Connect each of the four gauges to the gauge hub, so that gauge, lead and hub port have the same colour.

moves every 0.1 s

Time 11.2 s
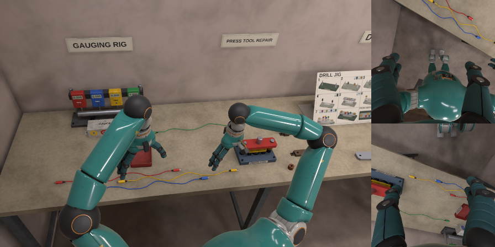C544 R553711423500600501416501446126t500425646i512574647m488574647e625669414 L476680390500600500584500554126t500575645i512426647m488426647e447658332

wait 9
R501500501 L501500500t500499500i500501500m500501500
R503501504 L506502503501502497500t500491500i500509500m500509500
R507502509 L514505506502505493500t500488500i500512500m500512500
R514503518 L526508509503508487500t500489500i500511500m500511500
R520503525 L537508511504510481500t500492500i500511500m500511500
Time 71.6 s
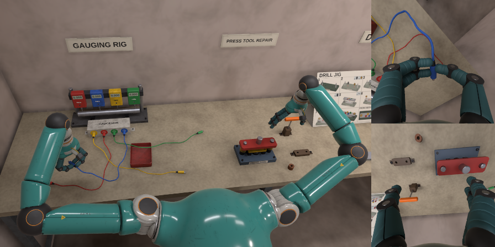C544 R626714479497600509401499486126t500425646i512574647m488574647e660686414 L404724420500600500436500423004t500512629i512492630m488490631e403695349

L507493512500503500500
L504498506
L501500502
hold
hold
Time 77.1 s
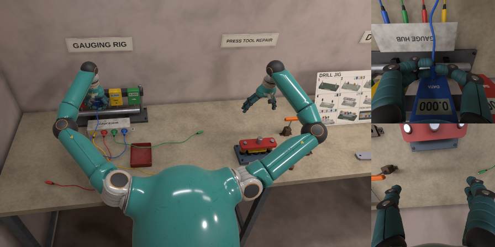C544 R598714503497600509401499486126t500425646i512574647m488574647e633686438 L403738516500600500400500491004t500512629i512492630m488490631e393702446

L499500509
L499500509
L499500510
hold
L499500506t500481486i500516490
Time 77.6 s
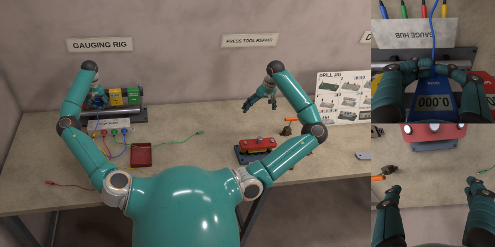C544 R599713503497599510401499486126t500425646i512574647m488574647e633686438 L403738518499600499400499491004t500512629i512491630m488490631e396702448

hold
hold
L499500503
L500500501
L500500499
L500500498
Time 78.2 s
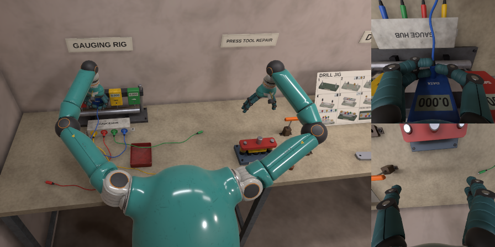C544 R598714503497600509401499486126t500425646i512574647m488574647e633686438 L403738518499600500400499491004t500512629i512491630m488490631e395702447

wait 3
Lt500487490i500510493m500512492
Lt500498496i500499498m500501497
Lt500506500i500491500m500493500
Lt500508500i500490500m500492500
Lt500508501i500491501m500492500
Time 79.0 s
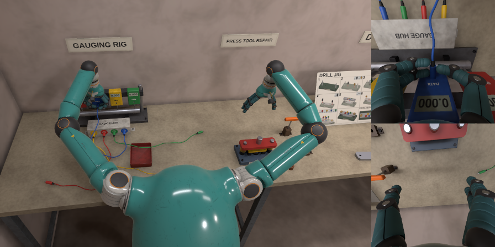C544 R598714503497600509401499486126t500425646i512574647m488574647e633686438 L403738518499600500400499491014t500516629i512485630m488485630e394702447

Lt500504501i500496501m500496500
Lm500499500
Lt500499500
Li500501500
hold
L500500501
L500499500
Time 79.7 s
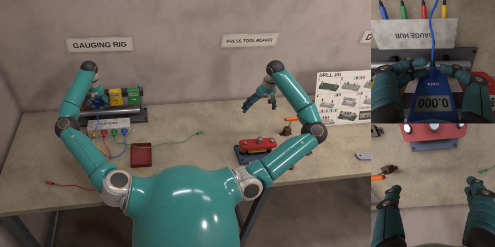C544 R598714503497600509401499486126t500425646i512574647m488574647e633686438 L403738518499600500400499491020t500519629i512482631m488482630e394702447

L501492496e499493497
L501484490500501500500e496490493
L503476478500504500500e489484482
L505473465500508500500e482479471
L506480452500514499500e475484462
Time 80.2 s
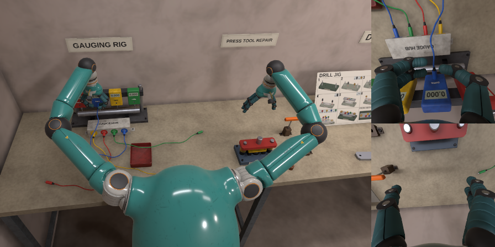C544 R598714504497600509401498486126t500425646i512574647m488574647e633686438 L405727506499600501400499501020t500519629i512482631m488482630e390695439

L509491445499519499500e473493458
L519499445499521500500
L531504450499522500500
L540508457499522499500
L547510463499521499500
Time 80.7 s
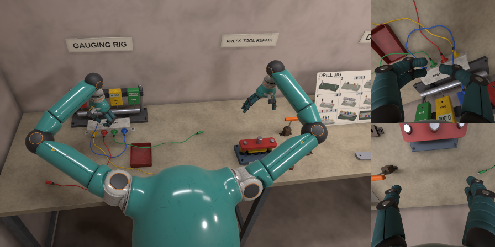C544 R598714503497600509401498486126t500425646i512574647m488574647e633686438 L421728479499600501408499539020t500519629i512482631m488482630e380694421

L550511469499521499500
L553511472499522499500e508495512
L554511475499521499500
L555511477500521499500
L555512478500522499500
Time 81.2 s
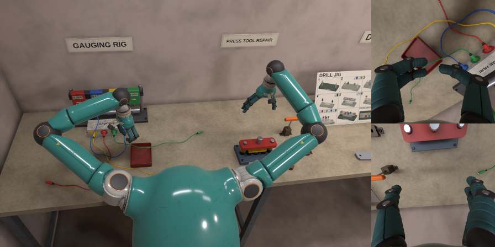C544 R598714503497600509401499486126t500425646i512574647m488574647e633686438 L450734465500600501431500572020t500519629i512482631m488482630e384692429

L555512478499522500500
L555512478499521500500e533495538
L555512478500521499500e538495537
L555513478500521499500e544497537
L555513479499521499500e550499536
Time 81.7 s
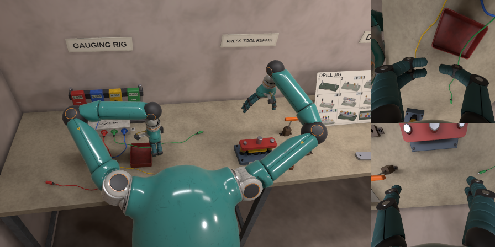C544 R598714503497600509401499486126t500425646i512574647m488574647e633686438 L481742454499600500466500594020t500519629i512482631m488482630e404690451

L554513480499520499500e554500532
L552514480500520499500e556501527
L544515482500517499500
L535515485500513499500e540510516
L522514491500508499500e527513511
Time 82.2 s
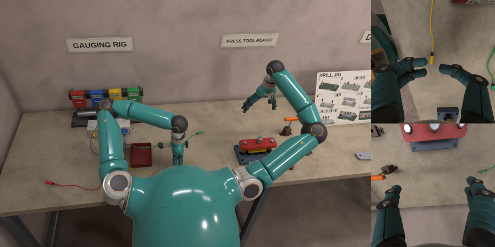C544 R599714503497600509401499486126t500425646i512574647m488574647e633686438 L505749445500600500496500600020t500519629i512482631m488482630e432692465

L510513496500504500500
L503508499
hold
L500500500500500499500
hold
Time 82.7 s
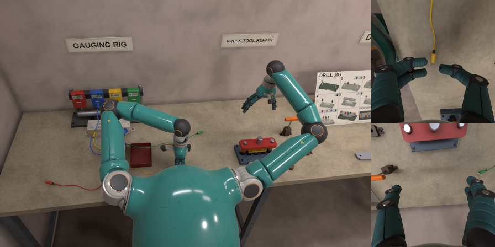C544 R598714503497600509401499486126t500425646i512574647m488574647e633686438 L507752444500600499499501600020t500519629i512482631m488482630e435695467

L499501500
L499506501
L500514501
L500522501
L500527501
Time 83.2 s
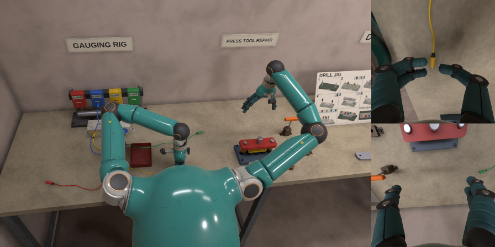C544 R598714503497600509401499486126t500425646i512574647m488574647e633686438 L507759445501600499498501600020t500519629i512482631m488482630e435699468

L500526500501500500500
L500521500
L500514500
L500508500
L499504500
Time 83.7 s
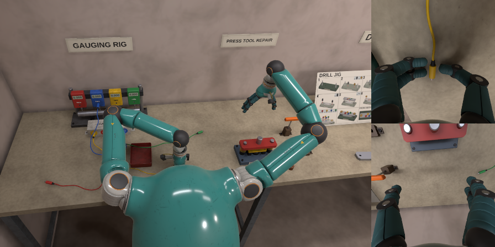C544 R598714503497600509401499486126t500425646i512574647m488574647e633686438 L507768445501600500498500600020t500519629i512482631m488482630e436705470

hold
L500500500
hold
Lt500496500i500504500m500504500
Li500505500m500505500
Lt500496500i500505500
Lt500497500i500505500m500505500
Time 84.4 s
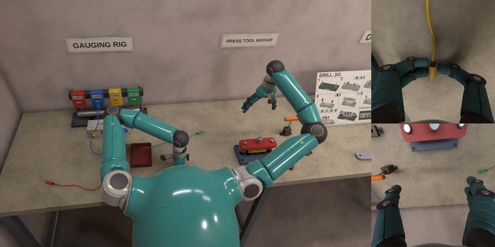C544 R598714503497600509401499486126t500425646i512574647m488574647e633686438 L507768445501600500498500600013t500515629i512486631m488486630e436705470

Lt500497500i500505500m500505500
Lt500497500i500505500m500505500
Lt500502500i500505500m500499500
Lt500500499i500501499m500501499
Lt500496498i500503498m500503498
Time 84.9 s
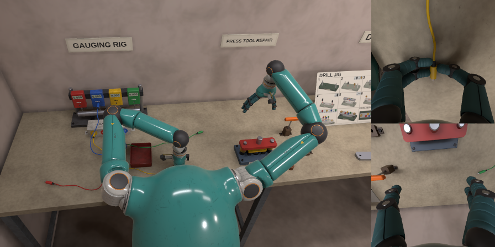C544 R598714503497600509401499486126t500425646i512574647m488574647e633686438 L507768445501600500499500600009t500515630i512491631m488488631e436705470

Lt500493497i500503497m500505498
Li500504498m500505498
hold
hold
L498494502t500490494i500508496m500508496
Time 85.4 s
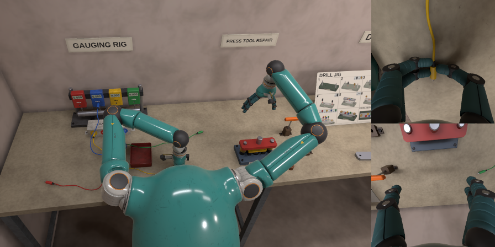C544 R598714503497600509401499486126t500425646i512574647m488574647e633686438 L507768445501600500498500600006t500513629i512491630m488489630e436705470

L496487504500499500500t500484489i500513492m500514492
L492478506500495500500t500481486i500515490m500516490
L489470508500491500500t500482487i500515490
L484464513500486500500t500482487e476475488
L478462518499481501500m500517491
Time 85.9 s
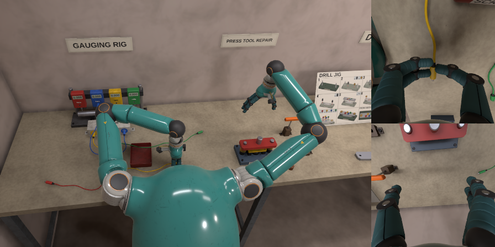C544 R598714503497600509401498486126t500425646i512574647m488574647e633686438 L501755449501600501485500599004t500512629i512492630m488490630e428697466

L472463522499478501500
L468468525500478500500
L465473528500477500500
L463478530500477501500
L462482531500478501500
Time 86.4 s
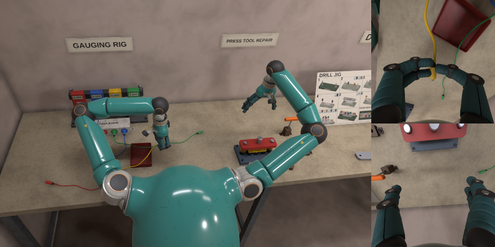C544 R598714503497600509401498486126t500425646i512574647m488574647e633686438 L483738463500600500445500584004t500512629i512492630m488490631e409690455

L460485532500478500500e473497479
L459489532500478500500e475499480
L459491532500478501500e480500483
L460493532500478501500
L460494533500477501500
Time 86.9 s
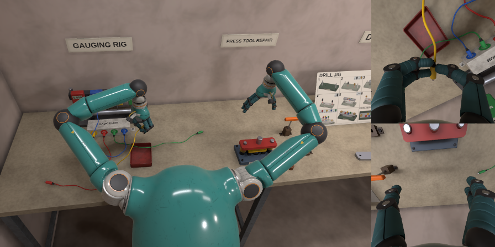C544 R598714503497600510401498486126t500425646i512574647m488574647e633686438 L460732480500600499416501554004t500512629i512492630m488490631e397690444

L459496534500477501500
L460497534501478501500
L461498535501478500500
L462500536500478500500e500500500
L466504535500479501500
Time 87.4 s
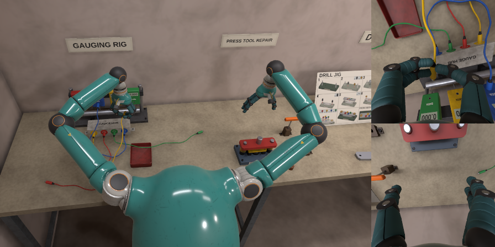C544 R598714503497600509401499486126t500425646i512574647m488574647e633686438 L437731498501600498401501513004t500512629i512492630m488490631e393692442

L472507533501482501500
L480512529501487501500
L487514525500492501500
L494513517500496500500
L498510510
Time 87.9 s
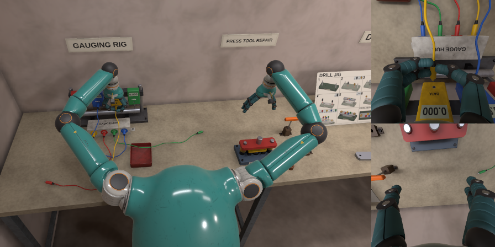C544 R598714504497600509401499486126t500425646i512574647m488574647e633686438 L427737513500600498400500491004t500512629i512492630m488490631e397695447

L499505505
hold
L501500500
hold
hold
